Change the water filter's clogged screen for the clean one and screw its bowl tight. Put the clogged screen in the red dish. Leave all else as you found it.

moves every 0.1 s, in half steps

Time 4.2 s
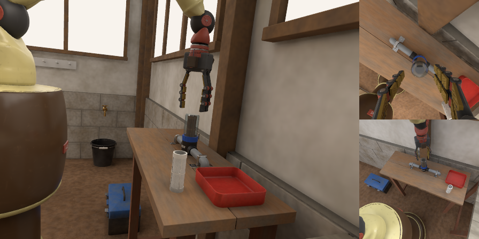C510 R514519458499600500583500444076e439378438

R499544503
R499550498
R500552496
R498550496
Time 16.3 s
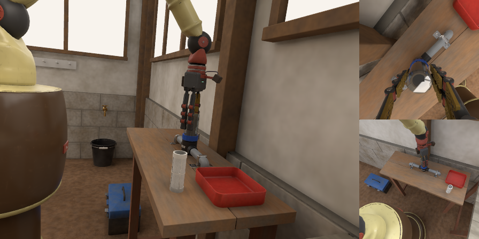C510 R514534458501600500455500411061e445387440

hold
hold
hold
hold
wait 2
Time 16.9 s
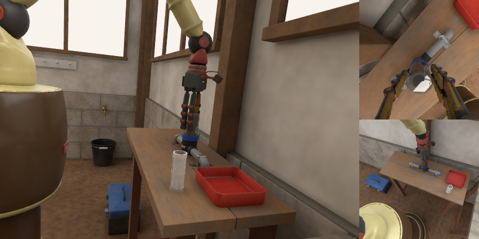C510 R515534458500600500455500411061e446387440

R499498498499546498500
R499498498499590498500
R497496499500606500500
R499496498500606500500
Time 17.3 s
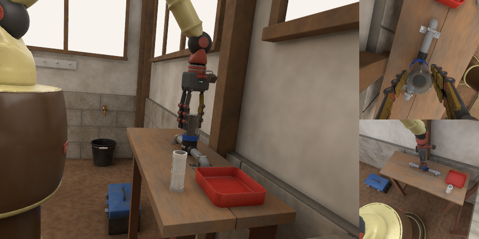C510 R515534458500600500422500438061e446387440

R498496496500606500500
R498496496500606500500
R499496498500606500500
R499498498500606500500
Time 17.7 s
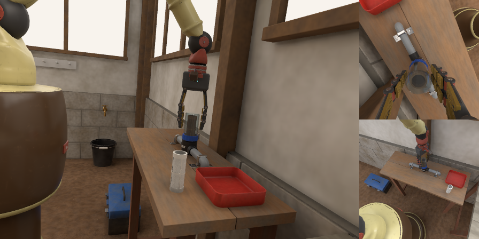C510 R515534458500600500403500523061e446388440

R499498498499606498500
R498498496499606498500
R496496497500606500500
R496496497500608500500
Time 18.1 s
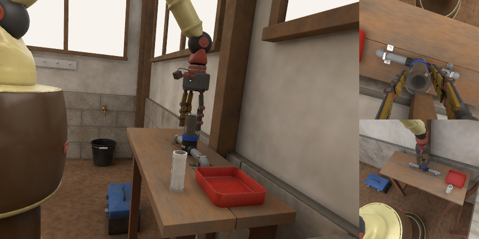C510 R515534458500600500449500586061e445388440

R499496498500608500500
R499498498500606500500
R498498496500606500500
R498496496500606500500
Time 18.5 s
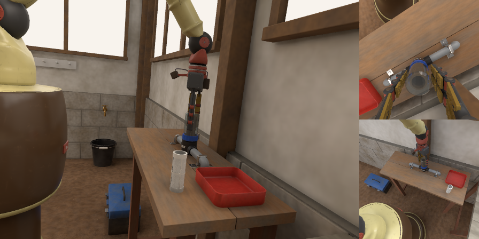C510 R515535458500600500527501596061e446388440

R499496498499606498500
R499496498499606498500
R497496499500606500500
R499496498502606499500
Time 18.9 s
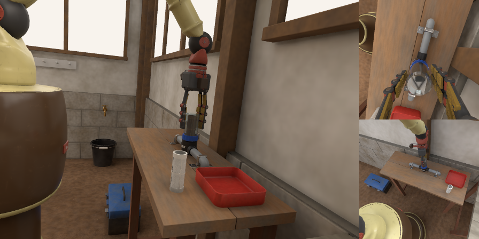C510 R515534458500600499583501555061e445388440

R499496498499606498500
R499496498499606498500
R497496499500606500500
R496498497500600500500
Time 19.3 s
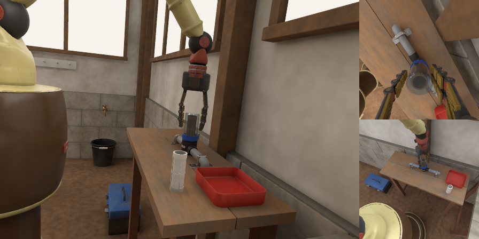C510 R515534458500600500595500469061e445388440

R499498498500562500500
hold
R499496498502502499500
R496496497502500499472
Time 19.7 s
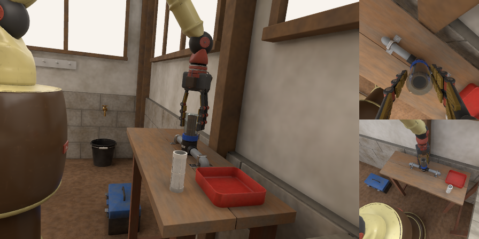C510 R515534458499600500583501444061e445388440

hold
hold
hold
R499498498
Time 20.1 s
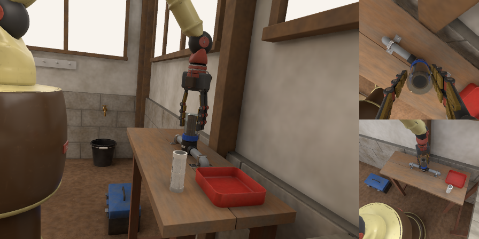C510 R515534458500600501583501444059e445388439

hold
hold
hold
hold
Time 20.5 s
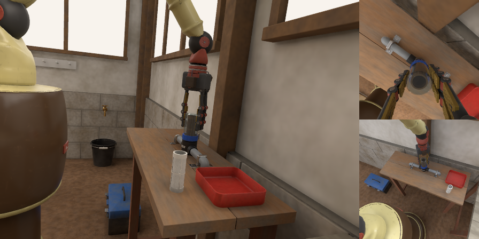C510 R515534458500600501583500444050e445388439

hold
R497498499500492500500
R497498499500456500500
R497496499500416500500
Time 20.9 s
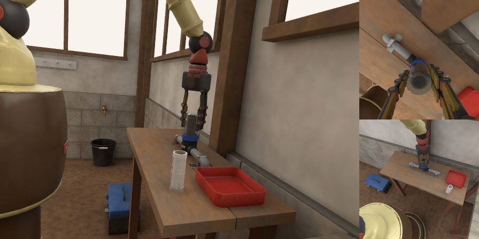C510 R515534458500600501590500456050e445388439

R497496499500396500500
R497496499500394500500
R497496499500394500500
R497496499500394500500
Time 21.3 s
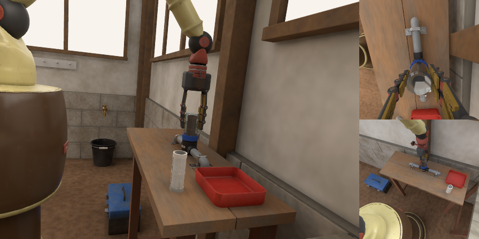C510 R515534458500600500597500523050e445388440

R497496499500392500500
R497496499501392502500
R497496499501394502500
R497496499501394502500
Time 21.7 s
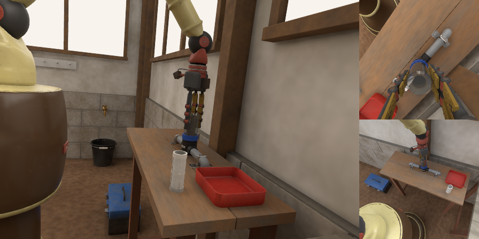C510 R515534457500600500541500591050e445388440

R498496501500394500500
R498496501501394502500
R498496501501394502500
R498496501500392500500
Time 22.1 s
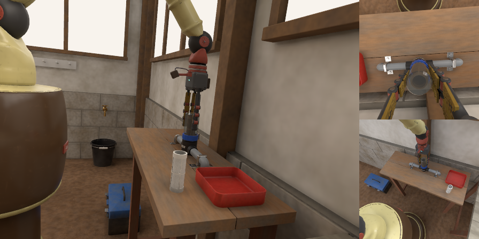C510 R515534457500600500463500593050e445388440

R498496501501392502500
R498496501501394502500
R496496502501394502500
R496496502501394502500
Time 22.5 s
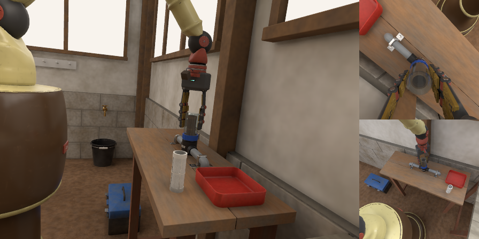C510 R515534457501600500407501537050e444388440

R496496502501394502500
R496496502501392502500
R496496502501392502500
R496496502499394503500
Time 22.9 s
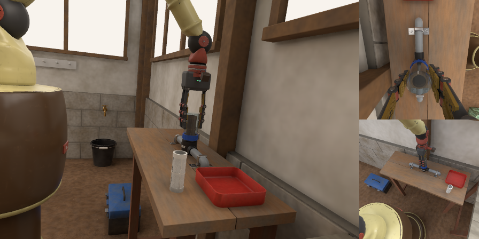C510 R515534457501600500409501459050e444388439

R496496502499394503500
R496496500499400503511
R496496500499438503500
hold
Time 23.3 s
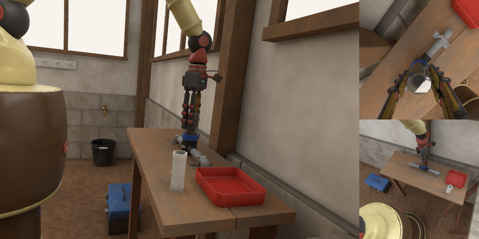C510 R515534457501600501454501411050e444388439

hold
hold
R500496500500500500500
hold
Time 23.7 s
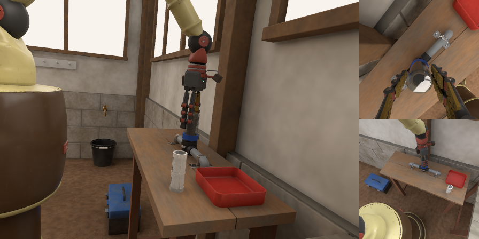C510 R514534458500600500455500411061e444388440

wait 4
R498496496
hold
hold
R499496498
hold
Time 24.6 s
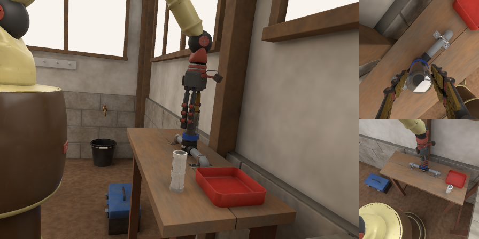C510 R515534458500600500455500411061e444388439

R499496498500508500500
R498496496500544500500
R498496496500584500500
R497496499500604500500
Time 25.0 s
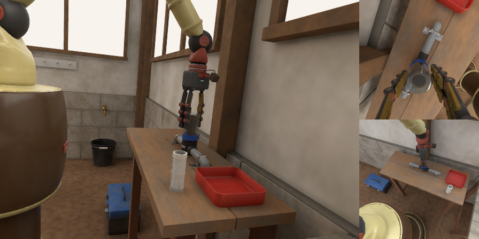C510 R515534457500600500422500437061e444388439

R497496499500606500500
R499498498499606498500
R498498496499606498500
R498496496500606500500
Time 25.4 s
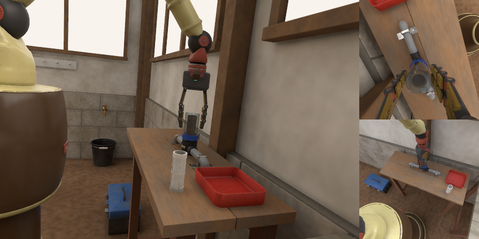C510 R515534458501600500401501513061e444388439

R499496498500608500500
R499498498500608500500
R496498497500606500500
R496498497500606500500
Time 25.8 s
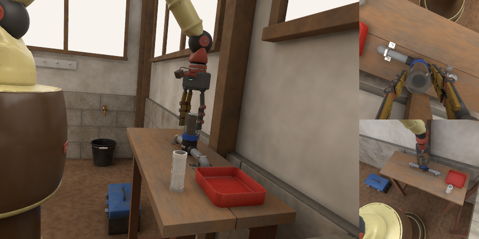C510 R515534458500600500441500581061e444388439

R496496497500606500500
R499496498500606500500
R499496498500606500500
R498498496500606500500
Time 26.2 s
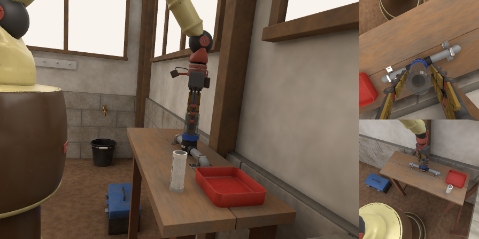C510 R515533458500600500507500600061e444389439

R498498496499606498500
R499496498499606498500
R497496499500606500500
R499496498500606500500
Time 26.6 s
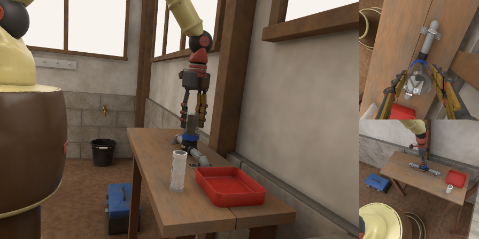C510 R515534458499600500583501556061e444389439

R499496498500606500500
R499496498499606498500
R499496498499606498500
R497498499501606497500
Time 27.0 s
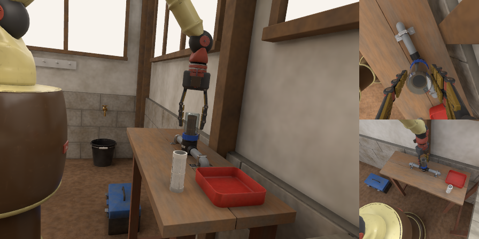C510 R515533458500600500598500479061e444389439

R499498498502600499500
R498496496500562500500
R498496496500522500500
hold
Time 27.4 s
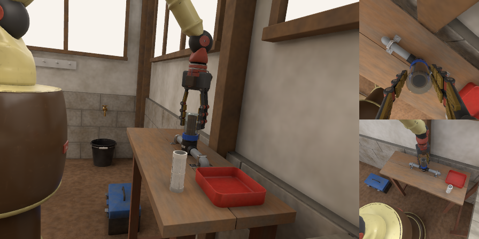C510 R515534457500600500583500444061e444389439

R497498499500500500472
hold
hold
hold
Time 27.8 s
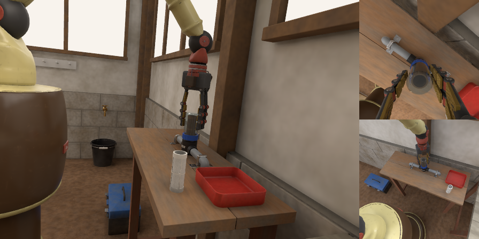C510 R515534458500600500583500444056e444389439

hold
hold
hold
hold
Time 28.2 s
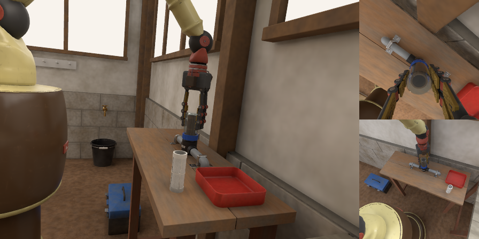C510 R515534457500600500583500444050e444389439

R497496499500492500500
R497496499500454500500
R497496499500414500500
R496494497501396502500
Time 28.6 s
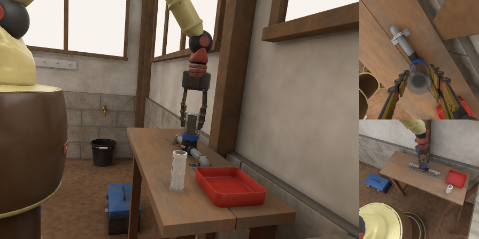C510 R515534458500600500597500474050e444389439

R496494497501394502500
R497494499501394502500
R497494499501394502500
R497494499501394502500
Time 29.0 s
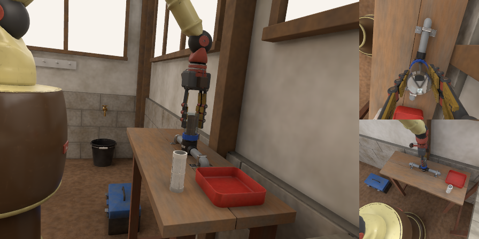C510 R515534458501600500580500560049e443389439

R497494499501394502500
R497492499501394502500
R497492499499392503500
R497492499499392503500
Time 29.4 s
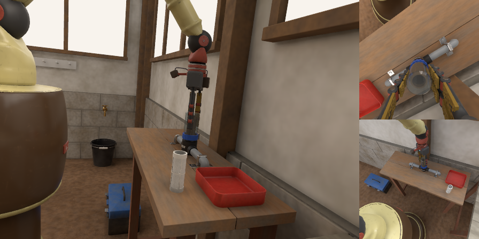C510 R515533457501600500512500599049e443388439

R497492499499394503500
R497492499499394503500
R497492499499394503500
R497490499499394503500
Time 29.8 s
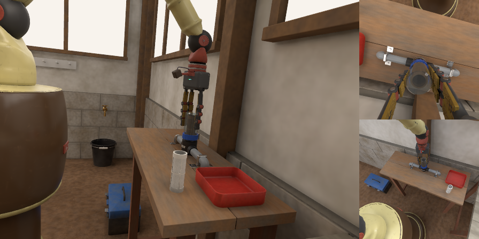C510 R515533457501600500445500584049e443388439

R497490499498394501500
R497490499498394501500
R498490501498394501500
R498490501498392501500
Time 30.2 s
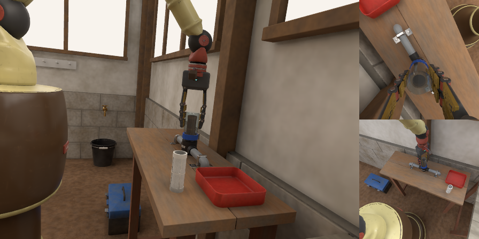C510 R515533457501600500402501518049e443388439

R498490501498392501500
R497488499498394501500
R497488499498394501500
R497488499498394501500
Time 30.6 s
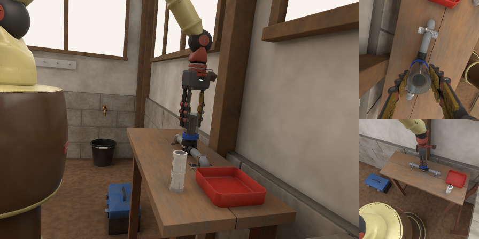C510 R515533457501600500419501442049e443388439

R498488501500400500500
R497496499501438502500
hold
R501498497500498500500
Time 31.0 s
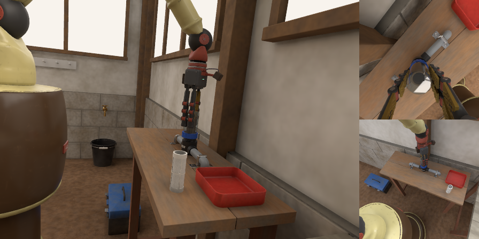C510 R515532458500600500455500411049e443388439

hold
hold
R497484499
R499468498
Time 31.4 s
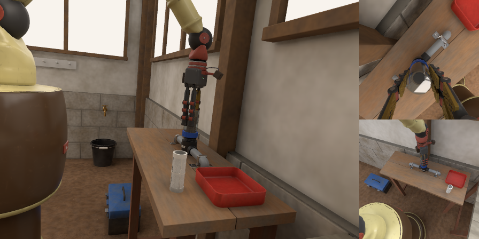C510 R515530458500600500455500411049e442388439

R499444498
R498422496
R498410496
R498414496
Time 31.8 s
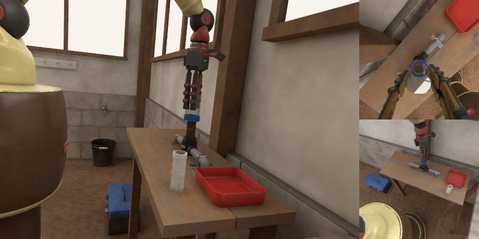C510 R514514458501600500455500411049e435380437

R501436497
R502460499
R500482500
R499492498
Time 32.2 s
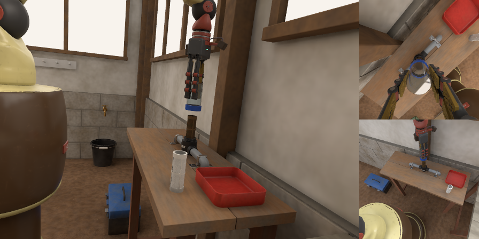C510 R515507458500600500455500411049e431377436

hold
hold
R487496500500498500500
R473496505500496500500
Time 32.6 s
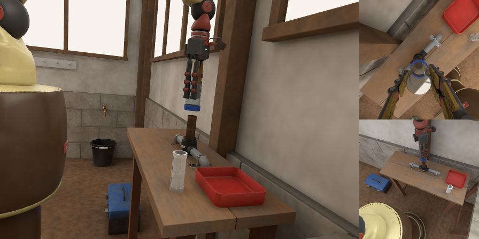C510 R514507458500600500455500411049e431377436

R449496510500494500500
R427498515500492500500
R420502518502492499500
R421512517501492502500
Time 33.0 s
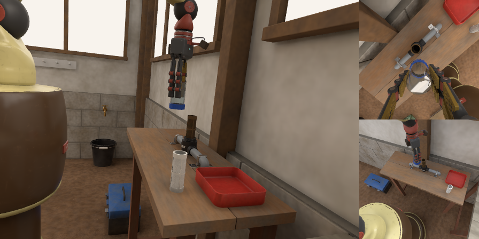C510 R498508462501600500461500408049e422372437

R441532512501494502500
R462552508501496502500
R481574503
R491586500
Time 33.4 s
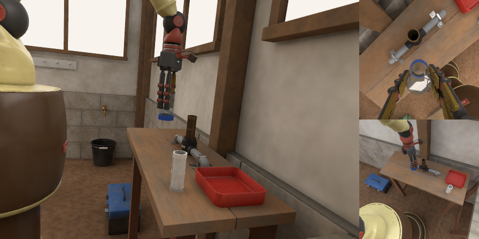C510 R491522464500600500463500407049e423374439

R495588498
R496578497
R496554497
R496530497
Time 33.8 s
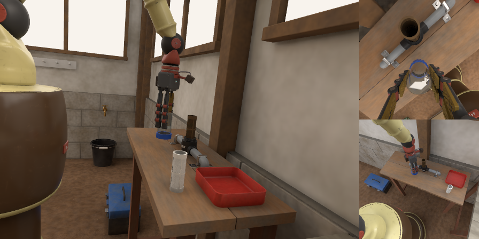C510 R491537464500600500463500407049e432383443

R498510496
hold
hold
hold
R499506498
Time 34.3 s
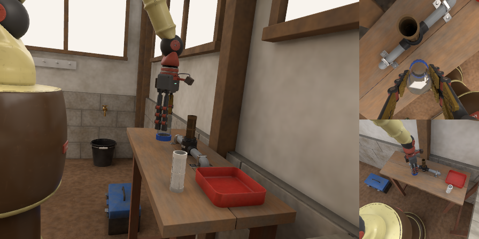C510 R491538464500600500463500407049e433384443

R499518498
R497530499
R497536499
R499530498
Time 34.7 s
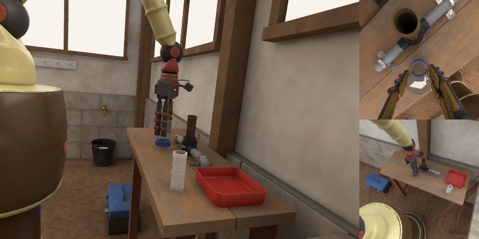C510 R491544464500600500463500407049e437388444

R499518498500500500522
R499506498
hold
hold
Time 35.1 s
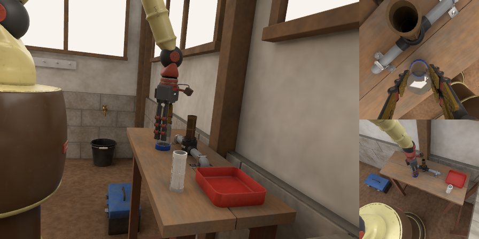C510 R491548464500600500463500407050e439390445

hold
hold
hold
hold
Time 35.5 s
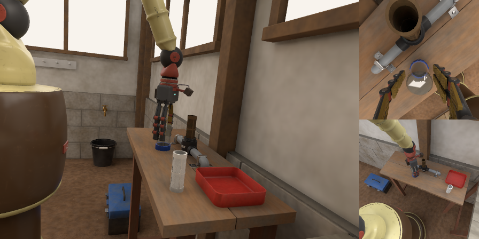C510 R491548464500600500463500407072e439390445

hold
hold
R498484496
R498468496
R499442498
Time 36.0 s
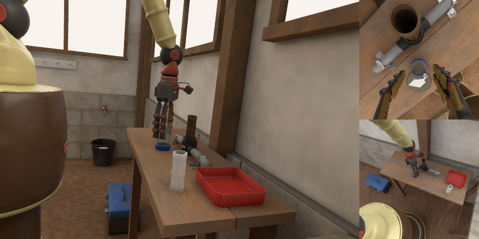C510 R491545464500600500463500407072e437388444

R499424498500500500494
R502420499500498496500
R504432496499496494500
R512454494497494486500
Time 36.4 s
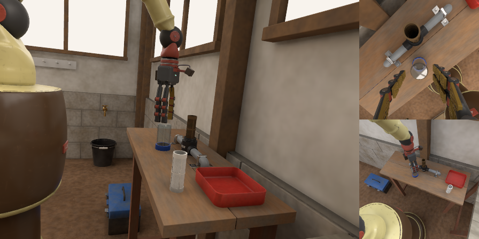C510 R491530464503600500464501407068e427379441

R518474491495492478500
R520484490493490472500
R524484490493490468500
R524486490492488466500
